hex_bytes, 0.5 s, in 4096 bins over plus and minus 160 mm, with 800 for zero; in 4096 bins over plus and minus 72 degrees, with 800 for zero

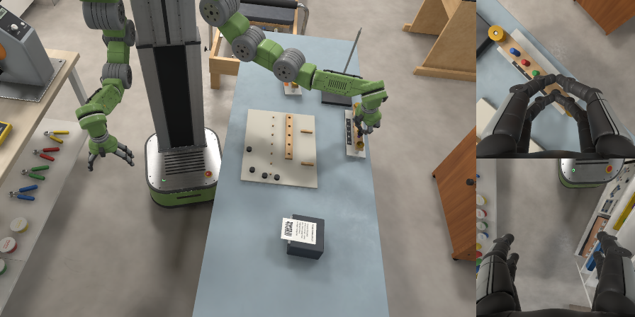R -422 1081 735, 0 100 0, 98 0 19, 126, tips 18 -74 147, 18 74 147, -18 74 147, -18 -74 147. L 561 1032 905, 28 94 20, 58 0 -81, 0, tips 18 6 146, 18 -6 147, -18 -7 146, -18 6 146. Base. Camera 1143, 4 82 58, 100 -5 0

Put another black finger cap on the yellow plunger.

8067FA7FF8008008000008008008008008008008008008008008008003EF7766657C97FB8A1BE28008EB81180070B814800706811800902811800800800
